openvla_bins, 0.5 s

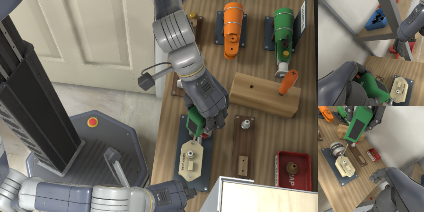R 14 216 930, -1 40 92, 95 -28 13, 81, tips 15 -1 125, 24 95 125, 6 95 125, -10 40 66, -21 39 60. L 93 28 933, -2 42 91, -69 -66 30, 36, tips 15 -21 124, 22 -72 126, 5 -72 125, -12 -62 121, -28 -67 110. Base. Camera 1935, 1 -41 -91

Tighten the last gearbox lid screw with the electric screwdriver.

128 128 128 128 128 128 213 128 128 128 128 128 128 128 128 128 128 128 128 128 128 128 120 184 96 125 135 146 56 128 128 128 128 128 128 128 128 128 128 128 128 128 128 128 128 128 128
